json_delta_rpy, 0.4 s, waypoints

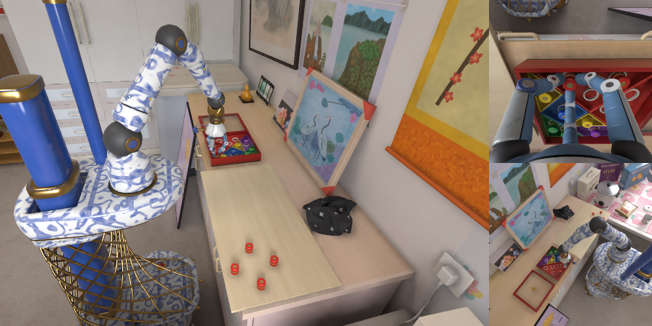R 389 270 36, -3 1 -100, 49 87 -1, 20, tips 0 -18 146, 15 9 146, -16 8 146. Base. Camera 223 -821 723, 22 79 -56, 97 -25 4

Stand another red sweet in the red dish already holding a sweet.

{"arm": {"position": {"x": -0.1, "y": 0.0, "z": 0.1}, "grip": 0.15, "thumb": {"thumb_x": 0.0, "thumb_y": -1.1, "thumb_z": 0.1}, "index": {"index_x": 1.5, "index_y": 0.9, "index_z": 0.3}, "middle": {"middle_x": -1.1, "middle_y": 1.3, "middle_z": 0.2}}, "base": {"forward": 0.2, "left": 0.1, "turn_left": 0.0}}
